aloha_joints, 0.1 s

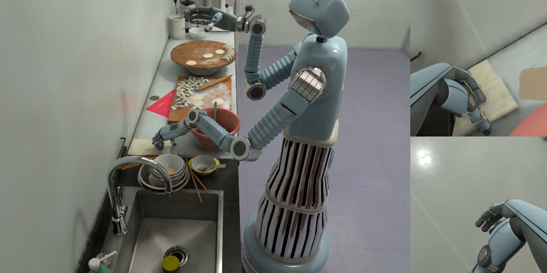R joints 52 -10 -6 137 -15 -92 76, 517 1 1360, 53 82 -19, 84 -50 19, 108, tips 16 23 126, 25 155 127, 7 155 127, -11 156 122, -28 156 103. L joints 30 22 -30 82 2 -62 61, 617 133 808, -2 -19 -98, -95 -30 8, 40, tips 16 -61 127, 25 -117 127, 6 -118 127, -11 -119 122, -27 -121 106. Torso joints 447. Camera 0 1304 1841, 28 -75 -60, -94 -35 0
[0.528, 0.383, -0.515, 1.432, 0.026, -1.079, 1.070, 0.37, 0.016, -0.061, 0.127, 0.025, -0.117, 0.127, 0.006, -0.118, 0.127, -0.011, -0.119, 0.122, -0.027, -0.121, 0.106, 0.906, -0.182, -0.106, 2.390, -0.267, -1.609, 1.330, 1.00, 0.016, 0.023, 0.126, 0.025, 0.155, 0.127, 0.007, 0.155, 0.127, -0.011, 0.156, 0.122, -0.028, 0.156, 0.103, 0.447]

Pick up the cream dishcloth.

[0.528, 0.378, -0.516, 1.416, 0.031, -1.070, 1.068, 0.37, 0.016, -0.061, 0.127, 0.025, -0.117, 0.127, 0.006, -0.118, 0.127, -0.011, -0.119, 0.122, -0.027, -0.122, 0.106, 0.906, -0.182, -0.106, 2.390, -0.267, -1.609, 1.330, 1.00, 0.016, 0.023, 0.126, 0.025, 0.155, 0.127, 0.007, 0.155, 0.127, -0.011, 0.156, 0.122, -0.028, 0.156, 0.103, 0.447]
